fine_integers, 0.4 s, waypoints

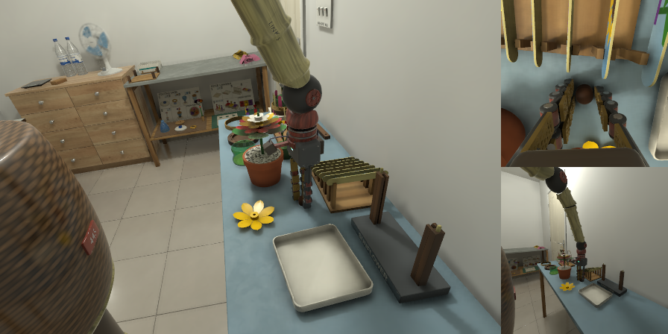R 645 144 22, -1 0 -100, 0 -100 0, 30. Camera 440 -386 489, 12 84 -54, 97 -22 -12
64475,14376,2226,31370,6,-79,3047

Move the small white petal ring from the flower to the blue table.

63858,16064,16754,31381,2,-62,3300
